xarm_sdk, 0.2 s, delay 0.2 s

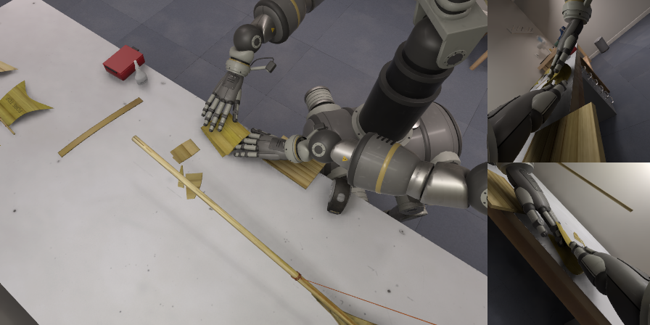R 530 12 737, 13 18 -98, 54 81 22, 26, tips 49 87 62, 24 121 81, 5 130 85, -16 122 81, -33 103 71. L 463 135 715, 26 -13 -96, -85 44 -29, 25, tips 47 -87 63, 23 -120 81, 4 -130 85, -15 -122 82, -34 -103 72. Camera 578 566 1466, -8 -48 -87, -99 14 1
right.set_servo_cartesian([530.3, 11.9, 736.7, 167.2, 0.4, 146.0])
right.set_gripper_position(272)
right.move_thumb(48.7, 86.9, 61.8)
right.move_index(24.0, 120.8, 80.8)
right.move_middle(4.6, 129.8, 84.6)
right.move_ring(-15.6, 122.3, 80.8)
right.move_little(-33.0, 102.9, 71.3)
left.set_servo_cartesian([462.8, 135.3, 715.4, -163.0, 0.1, -117.5])
left.set_gripper_position(268)
left.move_thumb(46.5, -86.9, 62.7)
left.move_index(23.2, -120.3, 80.9)
left.move_middle(3.8, -129.7, 84.6)
left.move_ring(-15.2, -121.6, 81.9)
left.move_little(-33.6, -103.1, 71.9)

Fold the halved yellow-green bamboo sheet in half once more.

right.set_servo_cartesian([530.9, 5.7, 716.5, 172.1, 0.2, 145.7])
right.set_gripper_position(108)
right.move_thumb(44.6, 86.0, 65.8)
right.move_index(16.0, 106.6, 93.1)
right.move_middle(3.6, 117.8, 95.6)
right.move_ring(-14.6, 119.4, 84.8)
left.set_servo_cartesian([458.1, 135.3, 703.9, -166.3, 0.0, -117.9])
left.set_gripper_position(111)
left.move_index(22.2, -121.1, 78.5)
left.move_middle(7.9, -101.8, 105.5)
left.move_ring(-14.5, -120.6, 82.9)
left.move_little(-33.7, -103.1, 71.9)
